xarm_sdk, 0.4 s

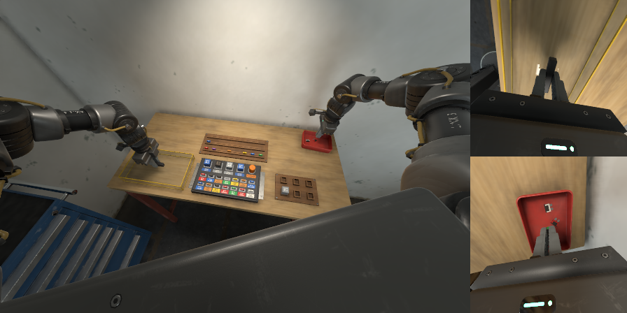R 550 -576 45, 9 -6 -99, 92 -39 10, 4. L 583 249 35, 0 0 -100, 92 -39 0, 13. Base. Head -14 56. Camera 120 -18 660, 54 -14 -83, -24 -97 0
right.set_servo_cartesian([550.5, -575.6, 45.0, 174.2, 1.0, 66.9])
right.set_gripper_position(31)
left.set_servo_cartesian([583.1, 248.6, 35.3, -180.0, -0.1, 66.8])
left.set_gripper_position(103)
base.move(0.0, 0.0, 0.0)
head.move(-14.0, 55.9)

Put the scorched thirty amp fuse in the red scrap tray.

right.set_servo_cartesian([552.3, -586.2, 42.6, 173.9, 1.1, 66.9])
right.set_gripper_position(0)
left.set_servo_cartesian([582.9, 249.2, 36.2, -180.0, 0.0, 66.8])
left.set_gripper_position(0)
base.move(-0.1, 0.0, 0.0)
